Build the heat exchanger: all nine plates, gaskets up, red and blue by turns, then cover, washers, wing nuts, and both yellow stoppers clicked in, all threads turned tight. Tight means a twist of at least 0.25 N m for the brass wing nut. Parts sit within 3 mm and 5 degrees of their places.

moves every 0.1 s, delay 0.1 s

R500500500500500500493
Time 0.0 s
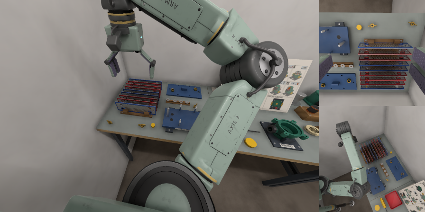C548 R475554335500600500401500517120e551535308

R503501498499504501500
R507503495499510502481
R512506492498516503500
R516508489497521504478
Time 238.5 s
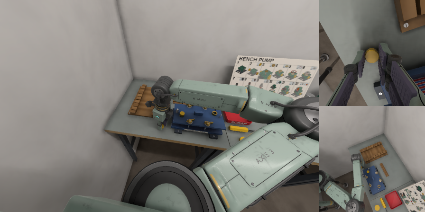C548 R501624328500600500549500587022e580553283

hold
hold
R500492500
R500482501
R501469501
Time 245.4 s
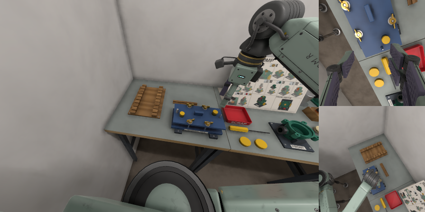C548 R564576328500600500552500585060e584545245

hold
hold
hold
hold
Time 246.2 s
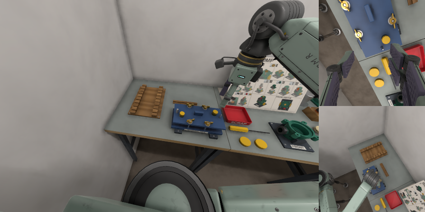C548 R564576328500600500552500585060e584545245

done
